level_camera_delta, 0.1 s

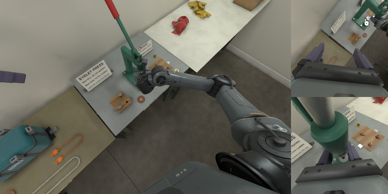R -30 583 407, -14 58 80, 99 1 16, 46. L -416 279 184, 13 91 40, 95 -1 -30, 94. Base. Camera 750, 0 93 36, 100 0 0

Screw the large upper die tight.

R502503498500535499500 L500500500 B500500500
